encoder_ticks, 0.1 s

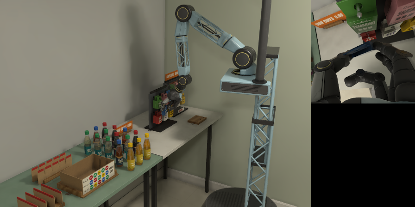R joints 5 52 4 135 6 -38 113, 605 -22 993, 50 -4 -86, -47 -85 -23, 58, tips 0 -37 175, 30 33 179, 0 45 178, -30 -26 119. Torso joints 784. Base. Camera -191 2467 1901, 32 -90 -31, -94 -33 0
2110,2644,2093,3585,2113,1615,3328,58,0,-37,175,30,33,179,0,45,178,-30,-26,119,784,0,0,2048

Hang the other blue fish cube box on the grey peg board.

2187,2622,2086,3601,2029,1631,3369,43,0,-31,174,30,22,177,0,44,178,-30,-26,119,783,0,0,2048
